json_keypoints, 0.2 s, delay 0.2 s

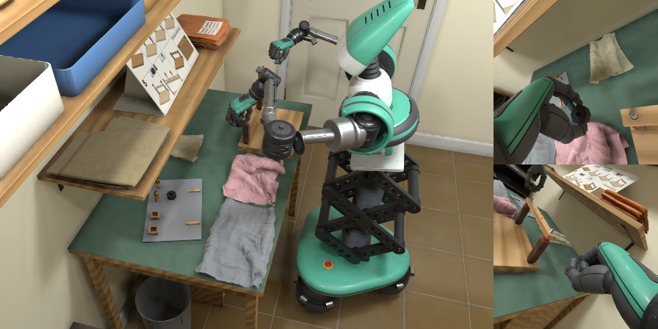R 477 -417 163, 31 41 -86, 53 68 51, 0, tips 35 65 102, 20 42 64, 5 40 64, -10 38 59, -22 37 55. L 507 89 200, 1 0 -100, -93 -37 -1, 29, tips 15 -23 125, 24 -68 126, 6 -66 125, -10 -42 56, -22 -41 51. Base. Camera 133 1469 1286, 18 -72 -67, -97 -25 0
{"right": {"points": [440.4, -466.3, 266.4, 472.1, -424.1, 158.1, 482.6, -410.5, 168.3], "thumb": [35.0, 65.3, 102.0], "index": [20.3, 42.2, 63.8], "middle": [5.3, 40.3, 64.0], "ring": [-9.7, 37.9, 59.2], "little": [-21.6, 37.3, 54.9]}, "left": {"points": [506.1, 89.2, 320.3, 484.9, 79.8, 200.1, 530.0, 97.9, 200.5], "thumb": [15.1, -23.3, 124.7], "index": [24.1, -67.5, 125.8], "middle": [5.9, -66.2, 125.1], "ring": [-9.8, -42.0, 56.2], "little": [-21.8, -41.4, 50.8]}, "base": [0.0, 0.0, 0.000]}

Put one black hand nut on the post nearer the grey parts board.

{"right": {"points": [440.3, -466.4, 266.4, 472.0, -424.2, 158.1, 482.5, -410.6, 168.4], "thumb": [34.8, 65.5, 102.8], "index": [20.3, 42.2, 63.7], "middle": [5.3, 40.3, 63.8], "ring": [-9.5, 37.3, 59.3], "little": [-21.2, 37.1, 55.1]}, "left": {"points": [502.6, 43.6, 337.4, 489.0, 35.7, 217.2, 518.4, 52.5, 217.5], "thumb": [16.5, -35.4, 122.1], "index": [22.1, -58.5, 122.8], "middle": [6.5, -62.2, 123.8], "ring": [-9.9, -42.6, 55.6], "little": [-21.5, -41.4, 50.8]}, "base": [-0.2, 0.0, 0.000]}
